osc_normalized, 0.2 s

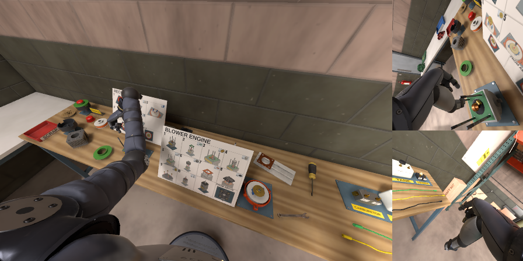R 69 -769 1056, 17 -29 -94, 47 -81 34, 62, tips 15 -6 124, 15 99 125, 6 44 74, -10 40 66, -22 40 59. L 486 536 1040, -32 -11 -94, 16 -99 6, 15, tips 14 -25 124, 15 -68 126, 6 -44 74, -10 -40 66, -21 -39 60. Base. Camera 127 22 1555, 66 19 -72, 27 -96 0

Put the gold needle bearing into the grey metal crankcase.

[0.000, 0.000, 0.000, 0.000, 0.000, 0.000, -0.29, 0.000, 0.000, 0.000, 0.000, 0.000, 0.000, 0.000, 0.000, 0.000, 0.000, 0.000, 0.000, 0.000, 0.000, 0.000, -0.027, -0.058, 0.008, 0.093, -0.124, 0.222, 0.68, 0.002, 0.018, -0.005, 0.001, 0.023, -0.006, 0.000, 0.000, 0.000, 0.000, -0.001, -0.006, -0.002, 0.000, -0.006, 0.000, 0.000, 0.000]
